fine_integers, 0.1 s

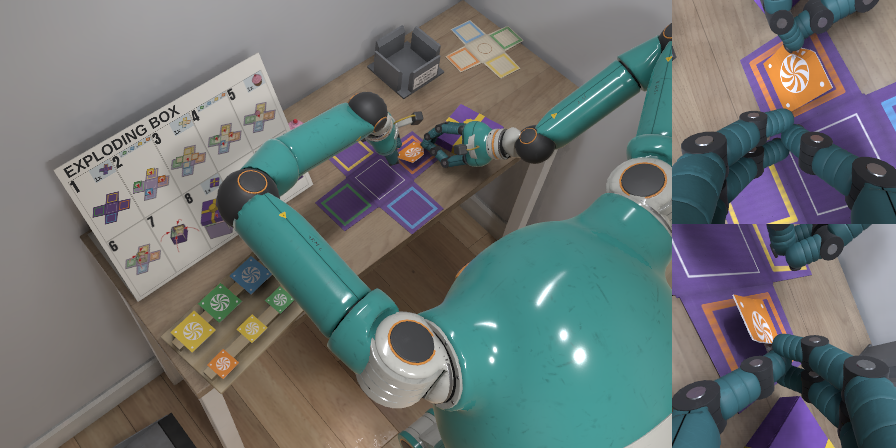R 503 -180 820, 76 40 -51, 63 -28 72, 0, tips 0 -4 144, 12 1 144, -12 0 144. L 529 -100 844, 17 -43 -89, -88 34 -33, 0, tips 0 7 145, 12 -2 146, -12 -3 146. Base. Camera -162 503 2021, 43 -29 -85, -56 -83 0
50287,-17961,82000,18650,17125,13879,0,0,-359,14377,1152,65,14426,-1151,42,14446,52869,-9962,84387,16023,-24941,7099,0,0,689,14458,1152,-169,14625,-1151,-315,14606,0,0,0

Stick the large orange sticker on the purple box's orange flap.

50234,-17968,81525,19509,17592,13084,0,0,2131,12642,1152,-1651,13480,-1151,-1670,13370,52887,-9966,84363,16021,-24940,7105,0,0,650,14480,1152,-94,14591,-1151,-277,14562,-5,0,0
